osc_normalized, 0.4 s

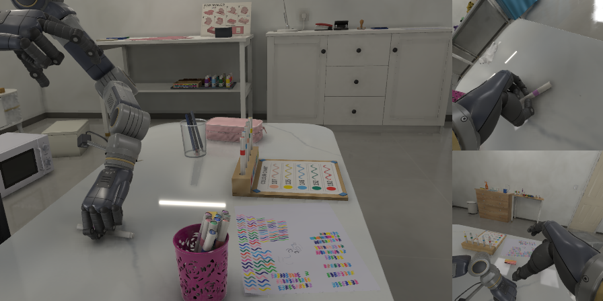R 495 -40 337, 16 62 -76, 89 24 38, 96, tips 15 -12 123, 23 105 124, 6 104 126, -10 40 66, -21 40 59. L 469 2 -4, 0 0 -100, -23 97 0, 0, tips 17 -35 106, 19 -56 108, 7 -44 63, -10 -42 56, -22 -41 51. Base. Camera 1043 -444 404, -50 80 -33, 85 52 -3

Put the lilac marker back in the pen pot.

[0.000, 0.000, 0.000, 0.000, 0.000, 0.000, -0.65, -0.004, 0.085, 0.009, 0.005, -0.082, 0.006, 0.000, -0.079, -0.004, 0.000, 0.000, 0.000, 0.000, 0.000, 0.000, 0.001, -0.003, 0.038, 0.000, 0.000, 0.000, 0.99, -0.002, 0.006, 0.007, -0.006, -0.005, 0.002, 0.000, -0.006, 0.001, 0.000, 0.000, 0.000, 0.000, 0.000, 0.000, 0.000, 0.000, 0.000]
